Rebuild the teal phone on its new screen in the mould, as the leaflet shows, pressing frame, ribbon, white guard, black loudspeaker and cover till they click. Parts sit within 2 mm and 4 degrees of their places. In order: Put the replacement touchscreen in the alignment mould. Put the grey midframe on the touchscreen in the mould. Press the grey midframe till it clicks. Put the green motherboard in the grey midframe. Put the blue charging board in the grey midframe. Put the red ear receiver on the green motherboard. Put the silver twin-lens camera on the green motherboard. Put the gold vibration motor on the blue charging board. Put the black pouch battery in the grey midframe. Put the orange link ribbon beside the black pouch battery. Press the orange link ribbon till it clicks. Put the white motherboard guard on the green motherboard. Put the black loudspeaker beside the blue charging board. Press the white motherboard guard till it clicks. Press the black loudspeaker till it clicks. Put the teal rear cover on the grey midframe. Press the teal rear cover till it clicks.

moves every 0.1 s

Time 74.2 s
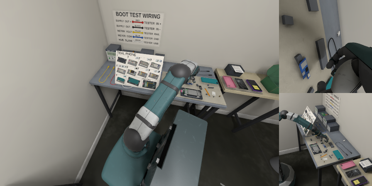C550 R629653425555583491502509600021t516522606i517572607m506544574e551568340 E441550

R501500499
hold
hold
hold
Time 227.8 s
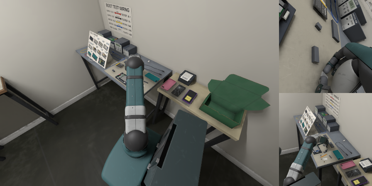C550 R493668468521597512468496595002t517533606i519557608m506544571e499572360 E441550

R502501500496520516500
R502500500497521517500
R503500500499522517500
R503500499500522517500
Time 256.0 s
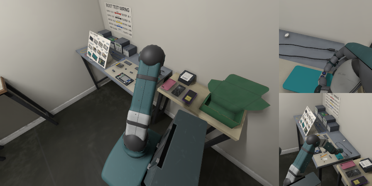C550 R537652442467585542577498564007t518530607i518561608m506544567e517548339 E441550

B499500501
B495500510
B488500526
R500500500 B480499544
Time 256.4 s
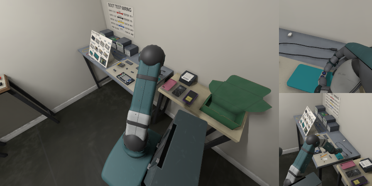C550 R537652442467585542577498564007t518530607i518561608m506544567e518548339 E441550

B474499557
R499500500 B472498562
B472498561
B476499553
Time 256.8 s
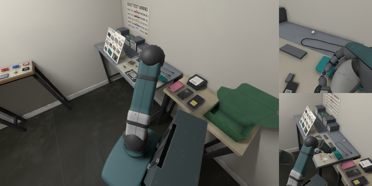C550 R536652442467585542577498564007t518530607i518561608m506544567e517548339 E441550

B482499537
R500500500 B490500521
R500500500 B500500506
B512500498
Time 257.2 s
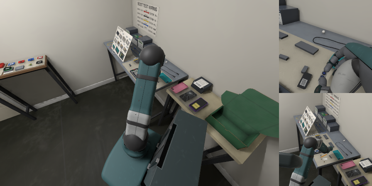C550 R537652442467584542577498564007t518530607i518561608m506544567e517548339 E441550

B525500496
B536500496
B546500496
B554500495
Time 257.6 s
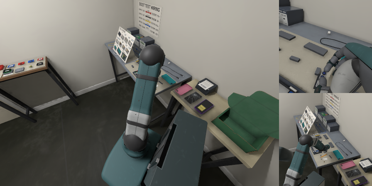C550 R537652442467585542577498564007t518530607i518561608m506544567e517548339 E441550

B561499494
B565499492
B566499494
R501500500 B565500495
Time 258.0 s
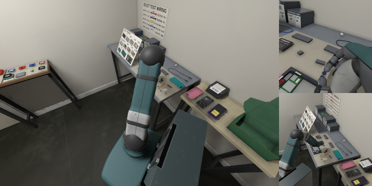C550 R537652442467585542577498564007t518530607i518561608m506544567e517548339 E441550

B562500495
B556500494
B549499494
B539500495
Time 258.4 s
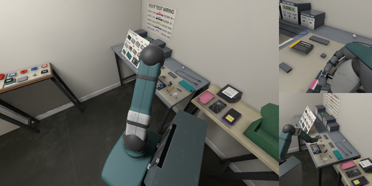C550 R537652442467585542577498564007t518530607i518561608m506544567e518548339 E441550

B529500498
B517500499
hold
hold
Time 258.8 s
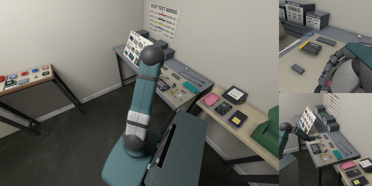C550 R537652442467585542577498564007t518530607i518561608m506544567e518548339 E441550

hold
hold
R510503499500502500500
R521507497500504500500
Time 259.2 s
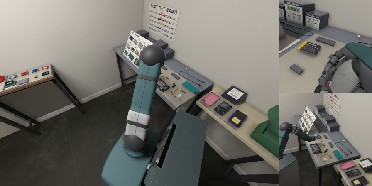C550 R539652442468585542578498563007t518530607i518561608m506544567e518548339 E441550

R527514496500505500500
R526519496500505500500
R517519498
R507516499
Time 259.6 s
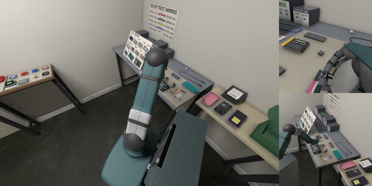C550 R548659441470585544581499558007t518530607i518561608m506544567e523552342 E441550

R502509499
R501503499
hold
hold
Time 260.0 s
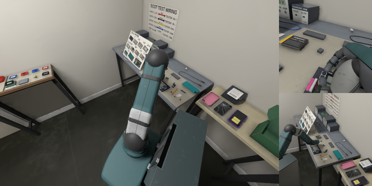C550 R549662440470585544581498558007t518530607i518561608m506544567e523554343 E441550

R501502499500501501500
R501504499499501501500
R500504500
hold
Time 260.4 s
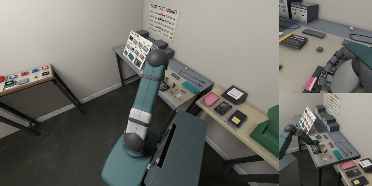C550 R549663440470585544582500558007t518530607i518561608m506544567e524554344 E441550

hold
Ri500497499
Rt500501499i500499500
Rt500499500i500501500
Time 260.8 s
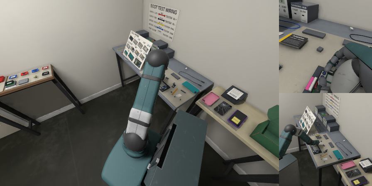C550 R549663440470585544582500558007t518530607i518561608m506544567e524554344 E441550

Rt500497500i500503500
hold
Rt500499500
hold
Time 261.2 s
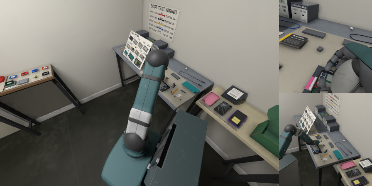C550 R549663440470585544582500558010t518528607i518563607m506544567e524554344 E441550

R500500501
hold
hold
hold
Ri500502501
R499500500i499502501
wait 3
R500493499t499495500i499508500m500500503
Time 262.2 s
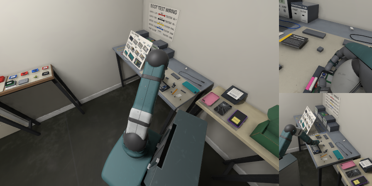C550 R549663440470585544582500558011t518528607i517565608m506544567e524554344 E441550

R501486498i499509500m500500505
R504483493i499505500m500500506
R506485489500501499500t500499499i500500499
R504491491i500498500
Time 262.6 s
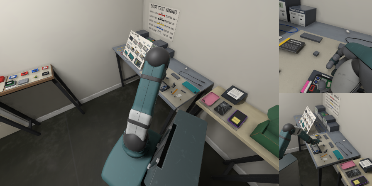C550 R550656437471585544582499557019t517524607i517571608m506544573e523550340 E441550

Rm500500501
Rm500500501
hold
R502500499t500505500i501495500
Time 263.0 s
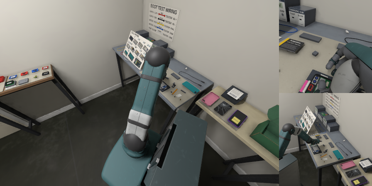C550 R550656437471585544582499557018t517524606i517570608m506544574e523549339 E441550

R509500493499500499500
R517500485497501498500
R527499474496502496500t500500499i500498499
R535500465495503495500t500505498i501494497m500500498
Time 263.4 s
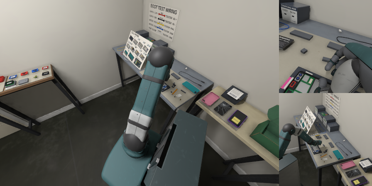C550 R560656428475588541583498555011t517528606i518565607m506544574e525548336 E441550

R538500460495503495500t500499500i500498499m500499500
R538500458494503495500t501504499i501495498m500500498
R537500456494503495500t500499501i499503501m500500501
R535501454493503495500t500499501i499503502
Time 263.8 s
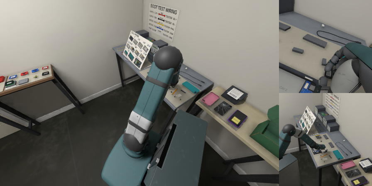C550 R575656411484592535586496552007t518530605i518563606m506543573e530544328 E441550

R533500453493503496500m500500502
R531500451493503496500
R528500449493503496500
R526501449493503496500
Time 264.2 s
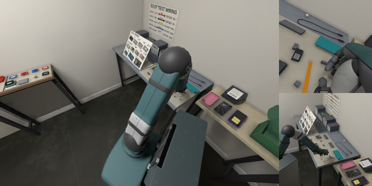C550 R588657390491596526587496548010t518529606i517565608m506543574e532540319 E441550

R523501451493502497500
R519502456493502498500
R511508472
R505513488498500499500
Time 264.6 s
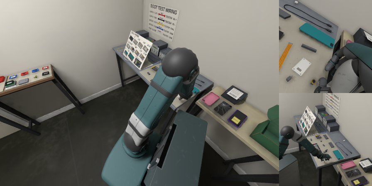C550 R594659375494598519588497546010t517529606i517565608m506543574e534538314 E441550

R503510497
hold
hold
hold
hold
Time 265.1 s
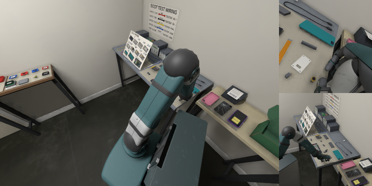C550 R595661375494598518588496547010t517529606i517565608m506543574e536539314 E441550

hold
R496505504501500501500
R492511507
R494513506501500501500
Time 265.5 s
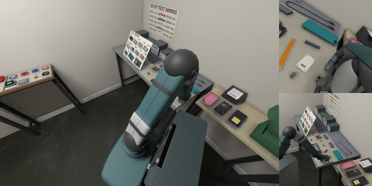C550 R593664376493598519588497547010t517529606i517565608m506543574e537540316 E441550

R498512503
R500507501
hold
hold
hold
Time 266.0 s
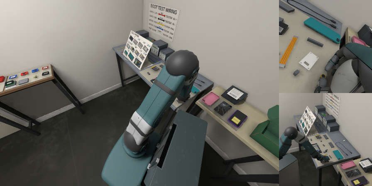C550 R593666377493598520588497547010t517529606i517565608m506543574e538542318 E441550

Rt500505500i501495500
hold
Ri501494500
Ri500494500
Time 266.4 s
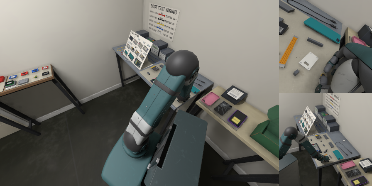C550 R593666377493598520588497547003t518533606i518559608m506543574e538542318 E441550

Rt500501500i500495500
Rt500497500i501494500
Rt500496500i501494499
Rt500501499i500498498m500500499
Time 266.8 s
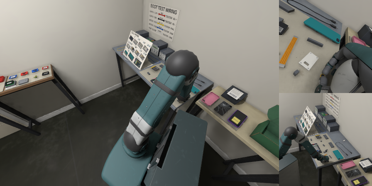C550 R593666377493598520588497547002t517531606i519552608m506543574e538542318 E441550

Rt500504499i500499498m500500497
Rt500505500i500499500m500501500
Rt501500500i500498500m500500501
Rt501500499i501496498m500500498
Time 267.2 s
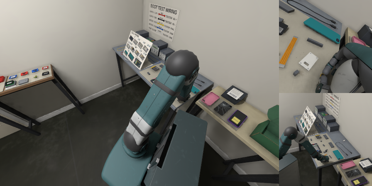C550 R593666377493598520588497547000t518533607i519553608m506544574e538542318 E441550

Ri501496498
Rt500503499i501496498m500500497
Rm500500497
Rm500500497
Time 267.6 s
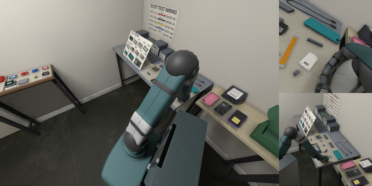C550 R593666377493598520588497547000t518534607i519553608m507544569e538542318 E441550

Rm500500497
R500499500
R500497500
R500496500
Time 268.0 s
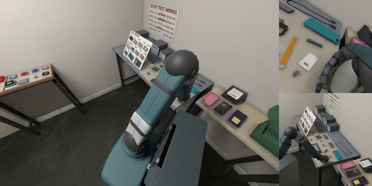C550 R593665377493598520588497547000t518534607i519553608m507544567e538542318 E441550

Rt499501498i500496498
hold
hold
R500488500t500501499m500500501
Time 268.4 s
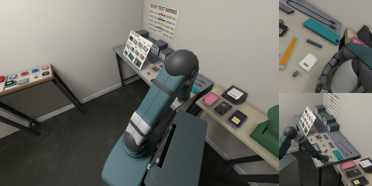C550 R593664377493598520588497547000t518533606i519553608m507544567e537541317 E441550

R498477503500499500500
R492476517500496500500
R485482533500492500500
R479491545500490500500
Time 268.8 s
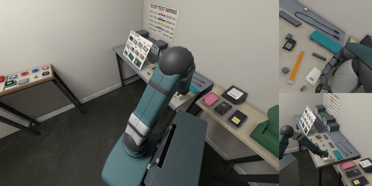C550 R588655386492598519584497553000t518533607i519553608m507543568e532538316 E441550

R474497550500489500500
R469501551500489500500
R467502549500489500500
R468505544500490500500t500502499
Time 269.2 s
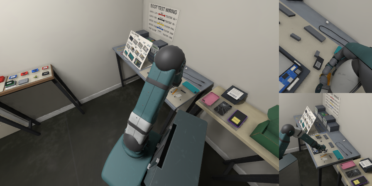C550 R576656406489598517575497567000t518533607i519553608m507543568e530542324 E441550

R471509536501492500500
R481513521501495500500i501496498m500501499
R492515508
R498510501
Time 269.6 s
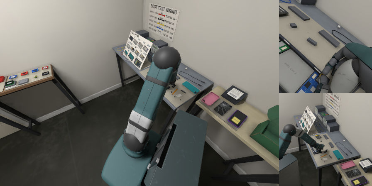C550 R570661413488598516570497571000t518534607i519553608m507544567e529545331 E441550

Rt499501499
hold
Rm500499501
Ri500497498
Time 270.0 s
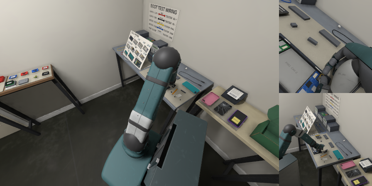C550 R570662414488598517570497571000t517533607i519552608m507544567e529546331 E441550

R500503500
R499505499
R500504499
hold
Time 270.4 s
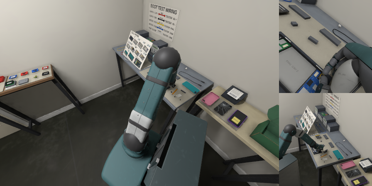C550 R570663413488598517570497571000t517534607i519553608m507543568e530546332 E441550

R501501499
hold
hold
Ri501496498
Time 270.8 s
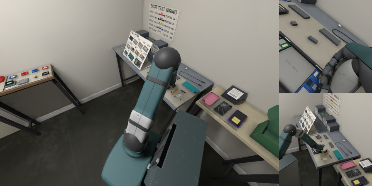C550 R570663413488598517570497571000t518534607i519553608m507543568e530546332 E441550

Rt500501499i501497498
Ri500499500
Rt500499500i500501500
Rt499496500i499503500
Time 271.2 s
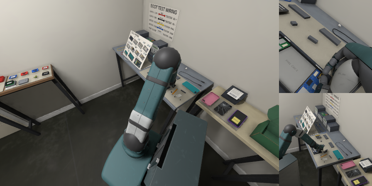C550 R570663413488598517571497571000t518534606i519553609m507543568e530546332 E441550

Rt500495501i500504499
hold
Rt500498501i500502500
Rt500498500
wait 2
